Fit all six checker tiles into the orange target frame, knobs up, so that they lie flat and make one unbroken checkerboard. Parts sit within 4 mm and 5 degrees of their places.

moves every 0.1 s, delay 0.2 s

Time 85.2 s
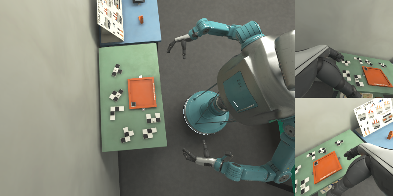C577 R540773384475559424423535553096t515488623i521606624m504606625e637769418 L559763245470559575592498538096t515512623i521394624m504394625e664761213

hold
Lm500502500
Li498500500m500519499
Li496500500m500544485
Li495500500m501555462
Lm502541456
Li498500500m502518469
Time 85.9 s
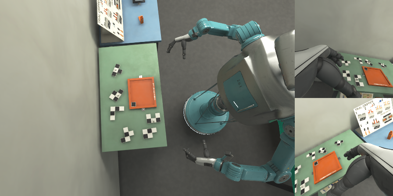C577 R540773384475559424423535553096t515488623i521606624m504606625e637769418 L559763245470559575592498538086t515512623i518395624m504428617e664761213

Lm501504487
Lm500501494
Lm500500495
B501500497
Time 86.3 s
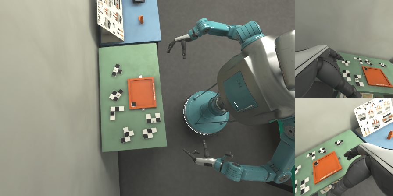C577 R540773384475559424423535553096t515488623i521606624m504606625e637769418 L559763245470559575592498539072t515512623i516395624m506456579e664761213

B504498490
B507496481
B511494471
B514492461
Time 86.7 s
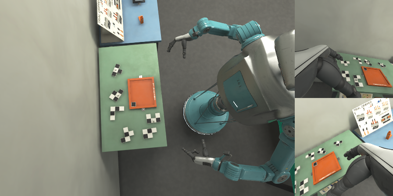C577 R541772386473559424424535554096t515488623i521606624m504606625e637769419 L556763246472559575593498537072t515512623i516395624m506456574e662761213

B517491452
B520489445
B522488438
B524486432
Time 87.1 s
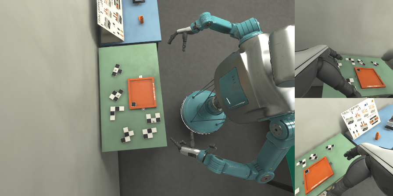C577 R542772401464559428431535564096t515488623i521606624m504606625e641769420 L540763260481559578597498525072t515512623i516395624m506456574e643761213

B525485427
B527484424
B528484422
B528483421
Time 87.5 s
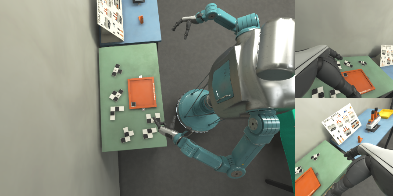C577 R548772424449559437446535577096t515488623i521606624m504606625e649769422 L516763287498559581600498503072t515512623i516395624m506456574e608761219

B528483420
B527484421
B526485424
B525485428
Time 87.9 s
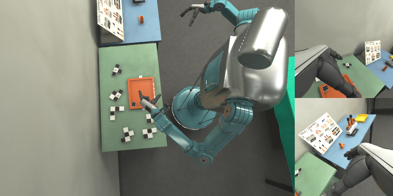C577 R560773448436559452466535587096t515488623i521606624m504606625e658769422 L497764323518559579598498479072t515512623i516395624m506456574e570761235

B524486433
B522488439
B519489446
B516491454
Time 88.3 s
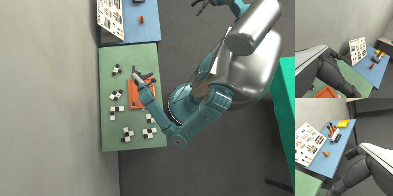C577 R576773467427559466486535593096t515488623i521606624m504606625e667769420 L487764358534559573591498459072t515512623i516395624m506456574e539761257

B513493463
B511495472
B507496481
B503498491
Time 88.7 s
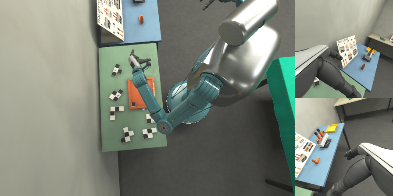C577 R588773476423559476498535594096t515488623i521606624m504606625e672769418 L485763380544559568585498447072t515512623i516395624m506456574e522761274

hold
hold
hold
hold
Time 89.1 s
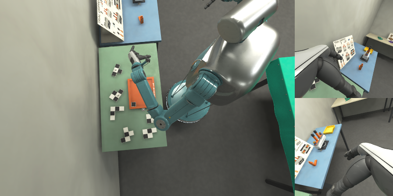C577 R591773478423559478500535594096t515488623i521606624m504606625e673769417 L486763384545559567584498445072t515512623i516395624m506456574e518761279

hold
hold
hold
hold
R500501500 L500501500
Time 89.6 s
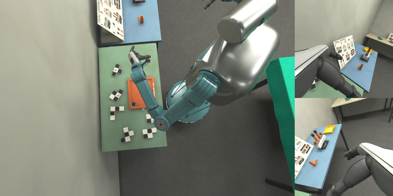C577 R591773478423559478500535594096t515488623i521606624m504606625e673769417 L485763384545559567584498445072t515512623i516395624m506456574e518761279

R500507500e498508499 L500507500e498503497
R500516500e496517499 L500516500e495510495
R500523500e496524498 L499523500e495516495
R499525500e496524497 L499525500e496518495
R500523500e497523497 L500524500e496517496
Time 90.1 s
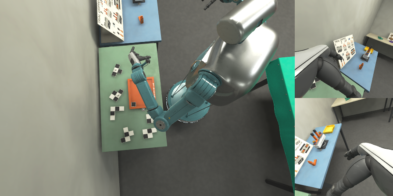C577 R591776478423559478500535594096t515488623i521606624m504606625e672772416 L485767384545559567584498445072t515512623i516395624m506456574e518763278

R500519500e498521500 L501519500e495515496
R500511500e498515501 L501511500e495508496
L500503500e496501497
hold
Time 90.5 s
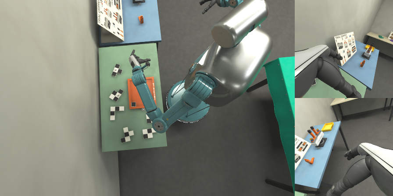C577 R591786478423559478501535594096t515488623i521606624m504606625e671782415 L485777384545559567584498445072t515512623i516395624m506456574e516770276

hold
hold
hold
L500501499500499500500t500495501i500505501
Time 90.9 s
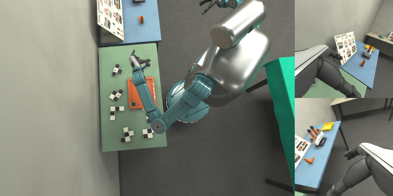C577 R590786478423559478500535594096t515488623i521606624m504606625e671784416 L485777384545559567584498445072t515512623i516395624m506456574e515770275

L499502498500497500500t500489501i500511501
L497504495500494500500t500488501i500511501
L495507492499490500500t500487500i500512500
L493511488499485499500t500488500i500513500
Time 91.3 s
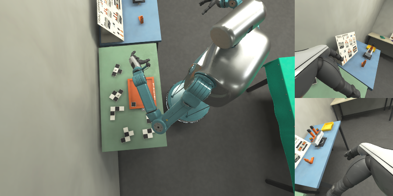C577 R590787478423559478500535594096t515488623i521606624m504606625e671784416 L485778383543559568585498448060t515504624i516403625m506456574e515771275

L491514486499482499500t500487500i500513500
L490515485499481500500t500487500i500513500
L490516486499481500500t500488500i500512500
L491517486499481500500t500490500i500505500
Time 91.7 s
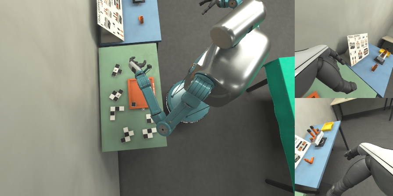C577 R590787478423559478500535594096t515488623i521606624m504606625e671784416 L481783378528560575595496468037t515489624i516419625m506456574e522774272

L491517486498481500500t500498500i500504500
L491517486498481499500t500498500i499502500
L491516486499481499500i500503500
L490516486499480500500t501491498i501510498m500500498
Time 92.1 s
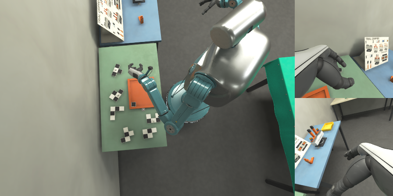C577 R590787478423559478500535594096t515488623i521606624m504606625e671784416 L476790372507561579600496495023t515480624i516427625m506456574e535782274

L490517487498480500500t500498500i500502500m500500501
L491517487498481500500i499498500m500500501
L491516487499481500500i499495501
L491516487499481499500
